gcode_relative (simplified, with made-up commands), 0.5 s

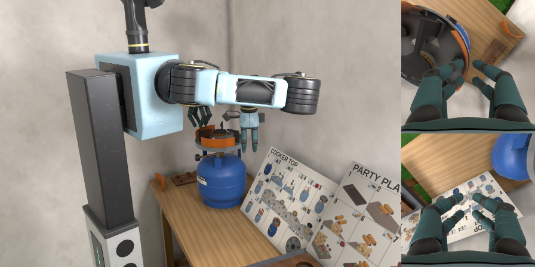R 384 -118 1041, 3 5 -100, 65 76 6, 15, tips 19 -16 131, 19 15 131, -19 15 131, -19 -15 131. L 424 243 1042, 2 -3 -100, -28 96 -3, 14, tips 19 15 131, 19 -15 131, -19 -15 131, -19 16 131. Base. Camera -391 -957 1466, 53 79 -31, 82 -57 -5

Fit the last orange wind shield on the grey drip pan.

T1 G91 G1 X-0.2 Y0.5 Z0.1 A0.0 B0.0 C0.0 S15.1
T2 G91 G1 X-51.8 Y85.1 Z-62.2 A0.4 B0.5 C19.6 S14.2
